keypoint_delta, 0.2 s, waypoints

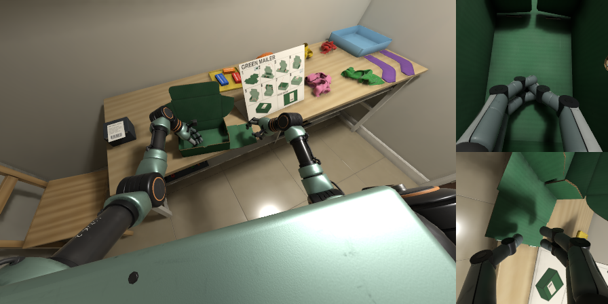R 123 614 515, -48 75 46, -53 -66 53, 27, tips 0 -23 145, 12 20 147, -12 21 147. L -151 652 473, 49 86 12, 21 2 -98, 0, tips 0 3 143, 12 0 145, -12 4 139. Base. Camera 671, 0 85 53, 100 0 0

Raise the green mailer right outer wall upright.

R510509500512496516523509509t500504500i500494500m500494500 L501523494502498497502499497t500481489i500514492m500508499 B500500501
